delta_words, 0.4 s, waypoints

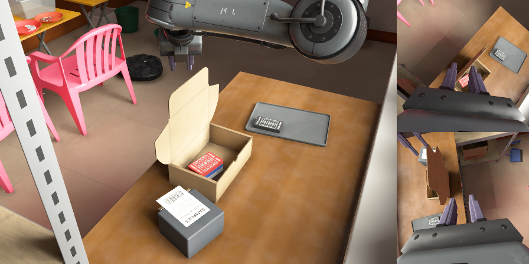R -57 382 1087, -24 85 -48, -89 0 45, 30. L -46 423 855, -3 85 53, 100 0 6, 30. Base. Camera 761, 0 60 80, 100 1 0

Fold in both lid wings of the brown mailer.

R left 1 away 1 tipaway 0 L left 1 up 1 away 1 tipaway 0 B510597384
